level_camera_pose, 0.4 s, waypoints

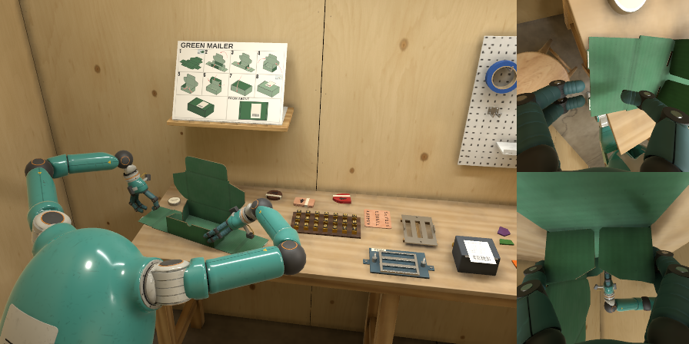R -160 995 1422, -67 61 42, -51 3 -86, 126, tips 0 -85 139, 12 68 146, -12 71 146. L -457 1021 1584, 33 94 -12, 82 -35 -46, 46, tips 0 32 129, 12 -30 131, -12 -31 131. Base. Camera 1863, -1 47 88, 100 2 0
R460749606433561542449503414126t500500500i500500500m500500500 L386755646533594488582465454046t500500500i500500500m500500500 B500500500

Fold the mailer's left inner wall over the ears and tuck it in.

R459751605432562540450502413123t500522509i500475504m500491503 L386758646533594488582465454046
